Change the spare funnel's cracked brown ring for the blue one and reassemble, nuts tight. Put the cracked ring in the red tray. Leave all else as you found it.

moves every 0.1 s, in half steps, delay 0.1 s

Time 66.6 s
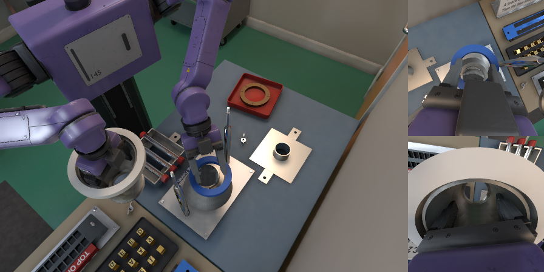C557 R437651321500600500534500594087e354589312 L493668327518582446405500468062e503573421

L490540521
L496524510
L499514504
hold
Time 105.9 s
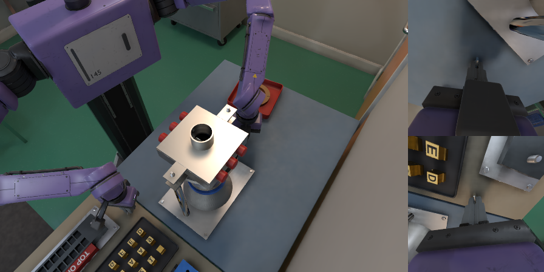C557 R430704316500600500401500514004e349628308 L523704376500600500401500514004e530602445

R500466500 L500464500e500488517
R501432501e492480500 L499432501e497474528
R506402503e493470499 L497404503e494462537
R513378504e501460496 L496382504e491452542
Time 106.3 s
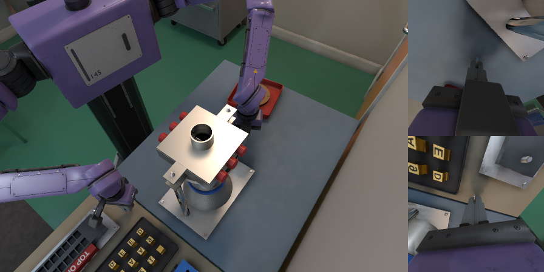C557 R430698316500600500401500514004e348626308 L523698376500600500401500514004e530600447

R521366507e514450494 L493368507e487446544
R533364510e530446490 L492362506e484446544
R544364510e544442490 L489360506e486464528
R552366507e554440492 L487360504e477446531
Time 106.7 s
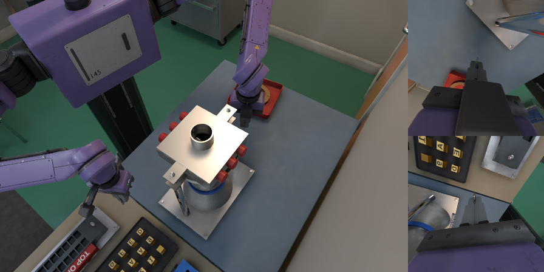C557 R434677317500600500401500514004e350619307 L522678377500600500401500514004e528593454

R558368501e559438494 L484360501e475444525
R561370496500502500500e565436497 L483358497e469438517
R565372492e571434503 L479360490e467442507
R575376487e578434507 L475362480e466442494
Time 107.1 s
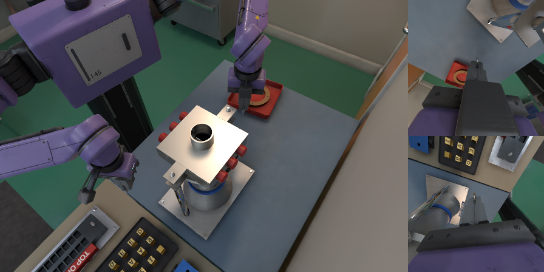C557 R441660317500600500401500514004e358610306 L520659377500600500401500514004e525585459

R583382485e586436513 L470368467e463442477
R593392483 L465378448e460442455
R600402482 L458394429e456448433
R602418483 L455420415e456458419
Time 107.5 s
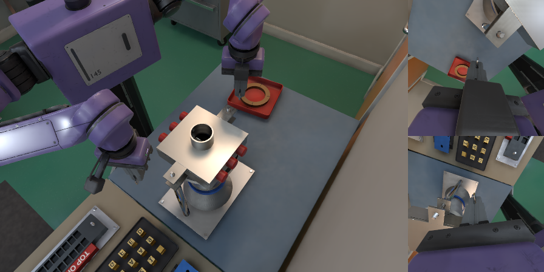C557 R455639315499600500401499515004e371600307 L515636372500600500401500514004e519576456

R598434485 L455446412e461472415
R582454489 L463472426
R562470492 L472488443
R541484496 L482498465
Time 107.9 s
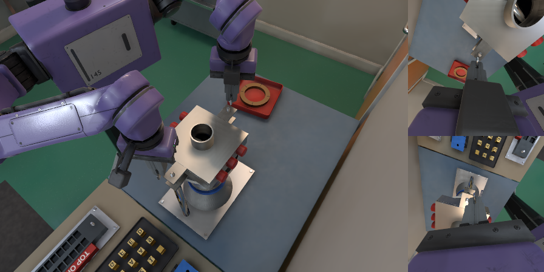C557 R470629313499600500401499515004e387594313 L508628359500600501401500514004e513570444

R524492499 L490500479
R511496497
hold
R501500499
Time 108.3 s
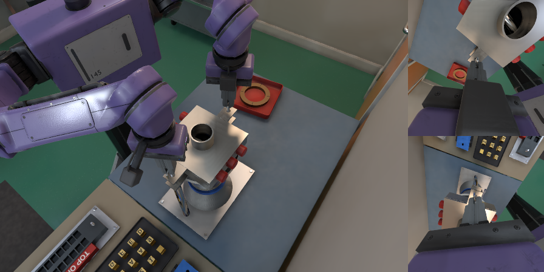C557 R474627312500600500401500515004e392592315 L507627355500600500401500514004e511570439

hold
L500500500
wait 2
R500506500 L499506499
R500512500 L499512499
R500516500 L499518499
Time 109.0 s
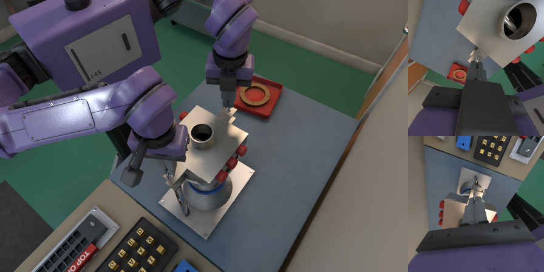C557 R474627312500600500401500515004e393593315 L507628355500600500401500514004e511570439

R500518500 L500518500
R500516500 L500516500
R500514500500504500500 L500512500500506500500
R500508500500528500500 L500508500500528500500
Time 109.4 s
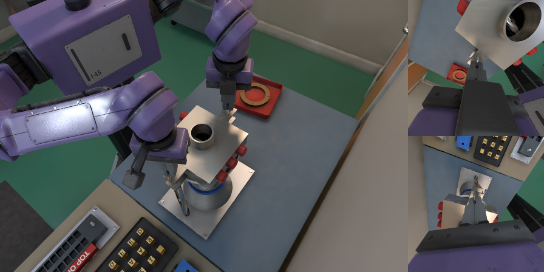C557 R474630312500600500401500515004e392594314 L507630355500600500401500514004e512571438

R500504500500554500500e497488503 L499504501500556500500
R500502500500576500500 L500502500500576500500
R500502500500582500500 L500502500500584500500e525532500
R500502500500564500500 L500502500500564500500
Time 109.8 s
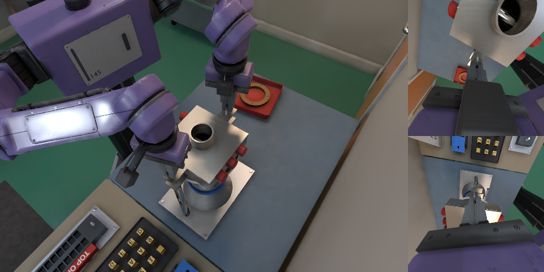C557 R474631312500600500406500535004e392592315 L507631355500600500406500535004e514573438

hold
hold
R500502500500506500500 L500502500500506500500
hold
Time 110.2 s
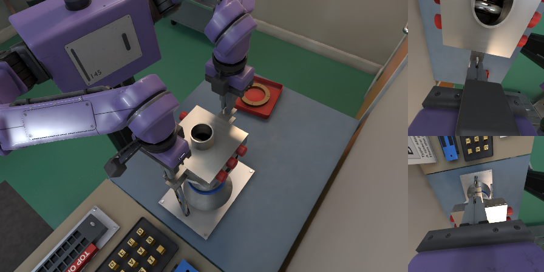C557 R474631312500600500420500559004e392590316 L507631355500600500420500559004e516576438

hold
R500502500500500500540 L500502500500500500540
R500502500500500500540 L500502500500500500540
R500502500500500500535 L500502500500500500539
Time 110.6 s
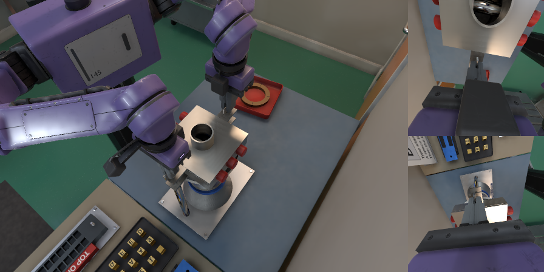C557 R474631312500600500420500561012e392590316 L507631355500600500420500560009e516576438

hold
R496498501 L503498500
R480496503 L518498499
R463496503 L535496499
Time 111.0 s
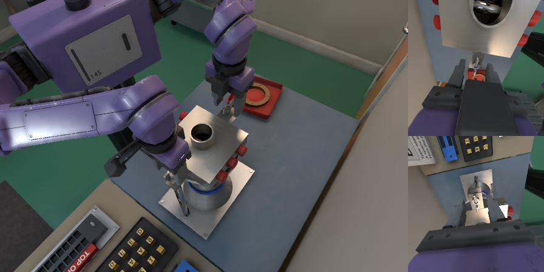C557 R474631312500600500421500561047e391590316 L507631355500600500420500560048e516576438

R453498490 L544496510
R453498479500498500500 L544498521
R462500479500494500500 L537500523500496500500
R469500491501490501500 L533500510500492500500
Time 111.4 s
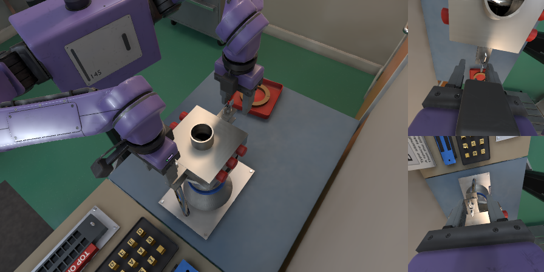C557 R468631311500600500420500561047e385589314 L512631356500600500420500560048e517577440

R466500517501488501500e469506489 L534500483500488500500
R465500538501488501500e465504490 L535500462500486500500
R474500545500486500500 L524500453500486500500
R497500545500486500500 L500500455499486499500
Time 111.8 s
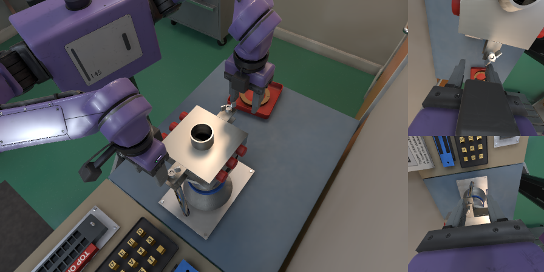C557 R463631312500600500417500556048e380590312 L518631355500600500417499556049e517577439

R530500552500486500500 L469500449499486499500e479500450
R551500559501486501500 L449500443499486499500e472498446
R554500548501486501500 L449502455500486500500
R542500523500486500500 L456500479500486500500
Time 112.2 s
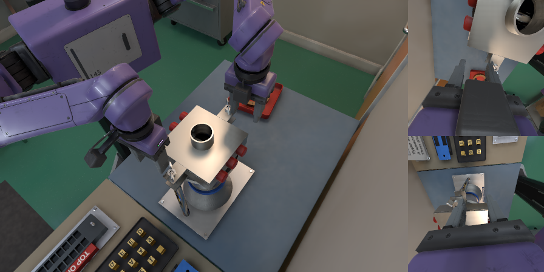C557 R465631319500600500414500550047e382589313 L516631348500600500413500550048e514577432

R540500486500486500500 L459500513500486500500
R540500463501486499500 L458498537499486501500
R527500453501486499500 L470500549499486501500
R506500449499486499500 L493500552499486501500
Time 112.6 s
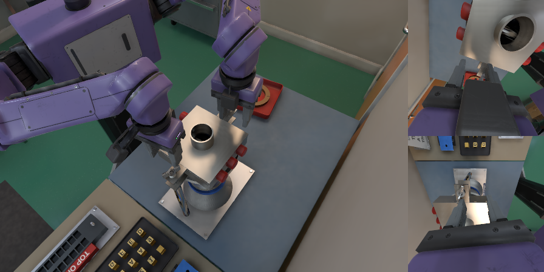C557 R471631321499600500410499544047e389590315 L510631346500600501410500544048e512575430

R476500439499486499500e477520483 L524502564500486500500
R456500428499486499500 L542500571501486501500
R452500441500486500500 L545500559501486501500e524506558
R456500465500486500500 L541500535501486501500e516508533
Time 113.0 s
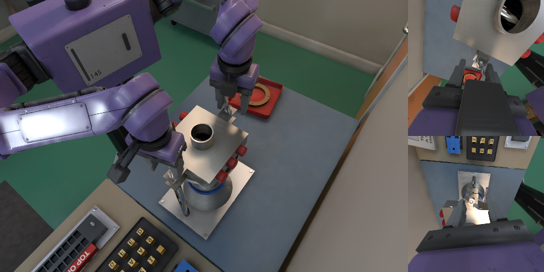C557 R471631312500600500407500536047e388592313 L510631356500600499407500537048e515573440

R455502500500486500500 L544500501501486499500e507510499
R452502523500486500500 L550500476501486499500
R462500535499486501500 L537500463501486499500
R484500544499486501500 L516500456500486500500
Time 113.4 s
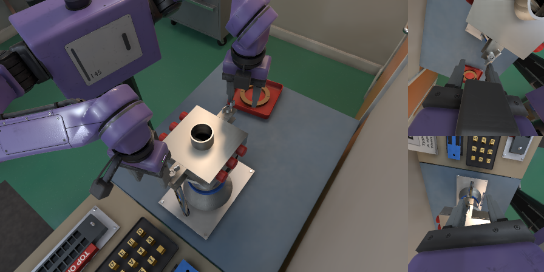C557 R464631309500600500404500529048e381594311 L517631359500600500404500529049e517575443

R513500558500486500500 L487500442500486500500
R532500572501486501500e535494510 L470500431500486500500
R537500559501486501500 L465502442499486499500
R534500534501486501500 L463502466499486499500
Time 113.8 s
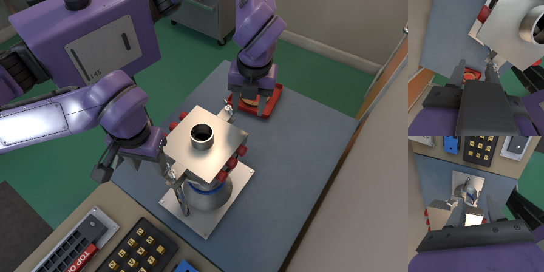C557 R463631316500600500403500522047e381593311 L518631351499600501403499522048e514575434

R541500499500486500500 L456500499499486499500
R550500479501486499500 L449498525500486500500
R542500466501486499500 L458498540499486501500e501482538
R523500455500486500500 L479500549499486501500e511488548
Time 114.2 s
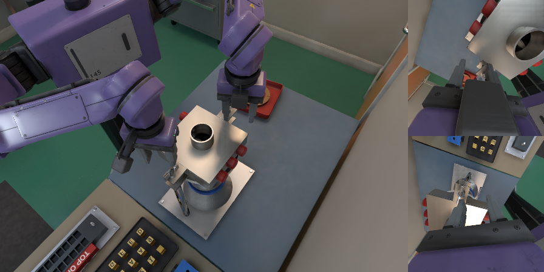C557 R469631319499600500401499515047e388593313 L511631348500600500401500515048e511573431

R496500434499486499500 L504500566499486501500e521494566
R477500418499486499500 L521500581501486501500
R470500428499488499500 L527500569501486501500
R468500456499488499500 L528500545501486501500
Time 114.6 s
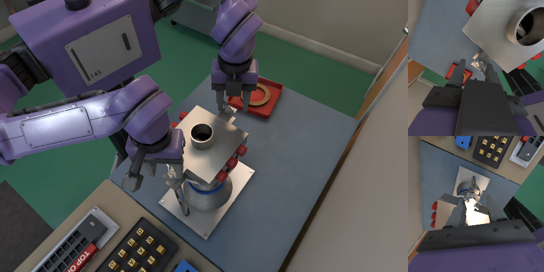C557 R471631310500600500400500507047e389595313 L510631357500600499400500507048e513571441

R456500487500486500500e459512484 L541500513500488500500
R446500508500486500500e449510483 L554500492501488499500
R452502523499486501500 L547500476501486499500
R472502537499486501500 L528500463501486499500
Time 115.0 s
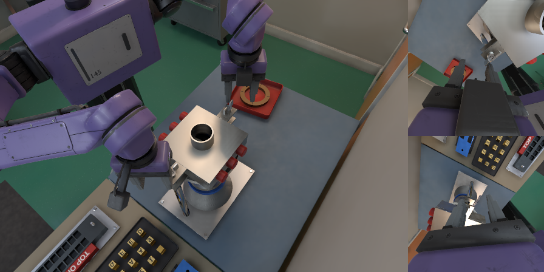C557 R465631306500600500400500500048e384597310 L515631362499600500400499500049e515571446

R494500559500486500500 L504500442500486500500
R511500576501486501500 L490502425500486500500
R518500566501486501500 L482502434499486499500
R524500541501486501500 L475502458499486499500
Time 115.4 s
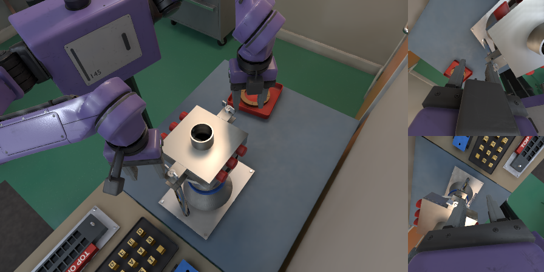C557 R462631313500600500400500493047e381597310 L519631354500600500400500493048e513572438

R540500511500486500500 L459500487499486499500e487492490
R554500494500486500500 L446498508500486500500
R551500480500486500500 L449498525499486501500
R535500465501486499500e534518506 L466498540499486501500
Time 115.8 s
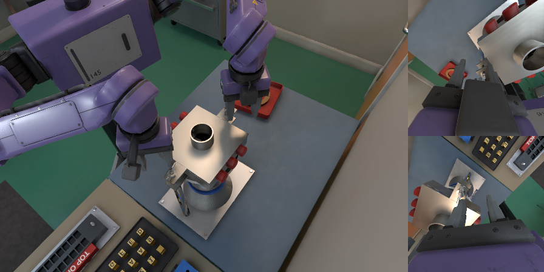C557 R467631317500600500401500486047e386596311 L513632349500600500401500486048e510571433

R516500436501486499500e517520500 L486500565499486501500
R502500417499486499500e510524496 L496500583500486500500
R492500424499486499500 L504500575501486501500
R483500449499486499500 L513500552501486501500
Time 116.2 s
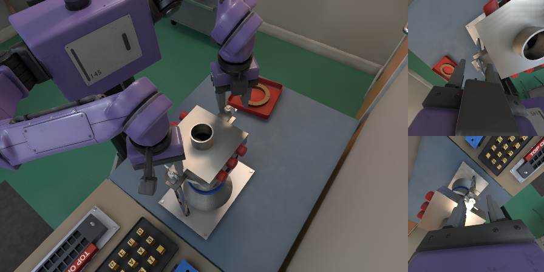C557 R472631310500600501402500478047e391598312 L509632357500600499402500478048e510568441

R463500474500486500500 L537500526501486501500
R446502491500486500500 L552500507501486501500
R448502507500488500500 L551500489501486499500
R462500527500486500500 L537500472501486499500
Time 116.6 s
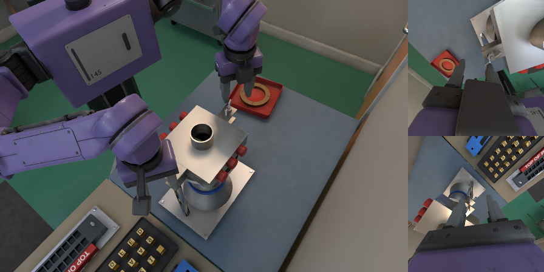C557 R468631303500600500404500471048e387600310 L513632364499600500404499471049e511568447

R479500555500486500500 L523500446501486499500e492508443
R489500576499486501500 L514502426500486500500e487512425
R498500569501486501500 L503502432499486499500e487510434
R510500547501486501500 L489502452499486499500
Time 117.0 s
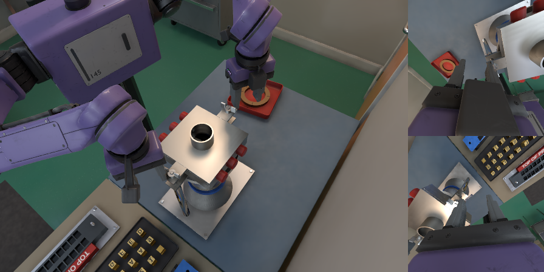C557 R463632310501600500407500464047e382600309 L518632358500600501407500464048e511569441

R532500524501486501500 L462500476499486499500
R554500511500486500500 L443498491499486499500
R555500496500486500500e557514514 L443498508499486501500
R544500476500486500500e545516511 L459498527499486501500
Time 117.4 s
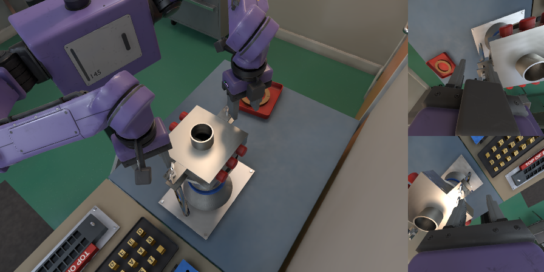C557 R466632315500600500409500458047e386599310 L515632352500600501410500457048e508568435

R523500452 L479500549
R511500441 L489500559
R511500469499498499500 L486500531
R518500507 L479500493
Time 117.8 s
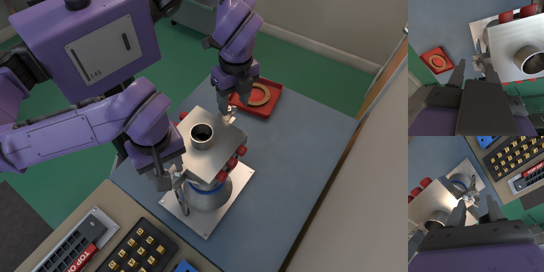C557 R471632310499600501412500452047e391601312 L510632357500600499413500452048e507565440

R518500527 L480500472
R514502523 L486502475
hold
R501500504500500500460 L497500497500500500460
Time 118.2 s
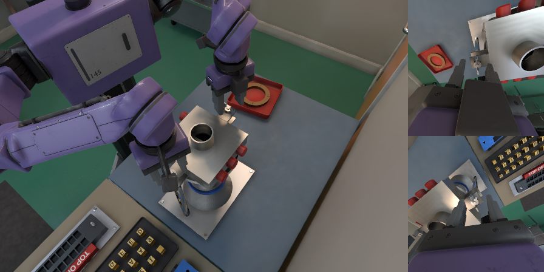C557 R474632311500600500413500451047e394601313 L507632355500600500412500452048e506565439

R500498503500500500460 L499500501500500500460
R499498501500500500467 L500500500500500500460
L500500500500500500485
hold
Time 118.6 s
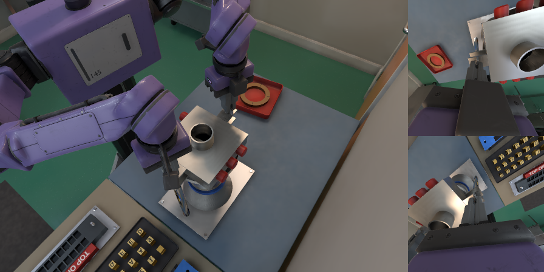C557 R474632312500600500413500451004e394601313 L507632355500600500412500452005e506565438

hold
R500500500500508500500 L500500500500506500500
R500500500500546500500e497488503 L500500500500546500500e521520501
R500500500500592500500 L500500500500590500500
R500500500500628500500e489460508 L500500500500628500500
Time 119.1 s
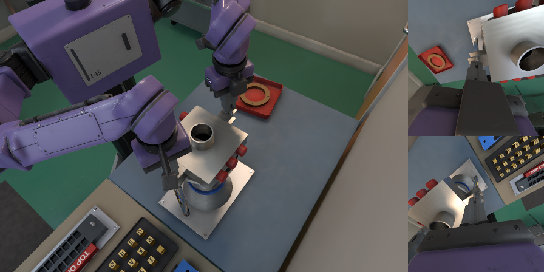C557 R474632312500600500410500456004e394600313 L507632355500600500410500456004e506565438

R500500500500646500500 L500500500500648500500
R500500500500654500500e490452513 L499500499500654500500e548554500
R500500500500650500500 L499500499499650501500
R499500499500612500500 L499500499499612501500
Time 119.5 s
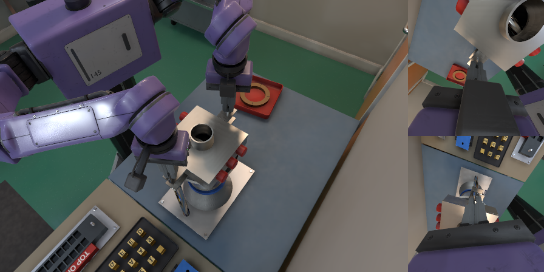C557 R474632312500600500403500524004e392594314 L507632355500600500403500524004e513572439

R499498499500568500500
hold
hold
hold
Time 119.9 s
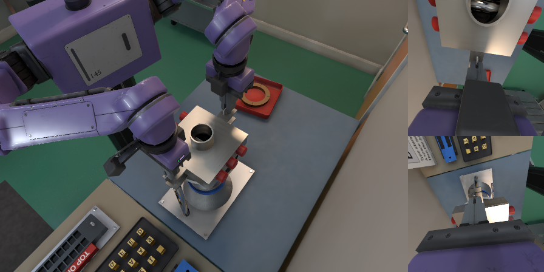C557 R474632312500600500423500564004e391589316 L507632355500600500423500564004e516576438

hold
R500498500500506500536 L500500500500508500536
L500498500
R500498500500506500500
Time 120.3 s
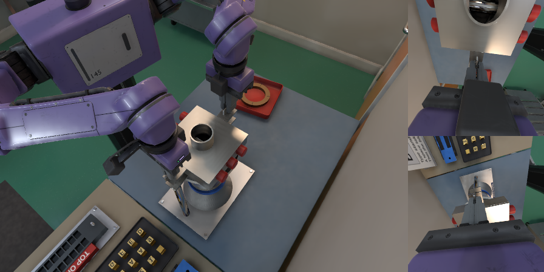C557 R474632312500600500424500565004e391589316 L507632355500600500424500565007e516576438

hold
hold
R499498501 L500498500
R499494501 L499494501
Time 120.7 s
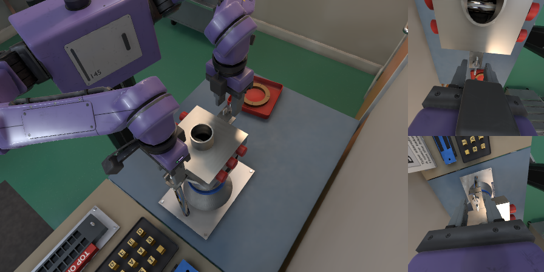C557 R474632312500600500426500568040e391589316 L507632355500600500426500568040e517577438

R499480501 L497480500
R497464500500500500507 L497464503500500500507
R483450500e489480506 L494454517
R463444503500500500515e472478500 L490450535500500500514
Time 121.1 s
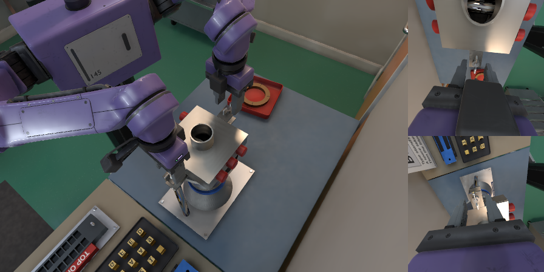C557 R474629312500600500426500568047e391588317 L507629355500600500426500568048e516576438

R434446504 L479452564e503484559
R407450508500500500515 L470456586500500500516e507486581
R387464508 L465466606e510492598
R377478510500500500512 L460476616500500500512
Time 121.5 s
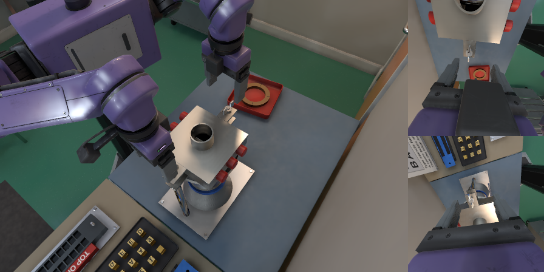C557 R466621312500600500426500568077e384584316 L504622363500600500426500568078e516573446

R377490507 L460486619
R381496505501500501505 L462490612501500501505
R401498503 L469494593
R424498503 L476494572
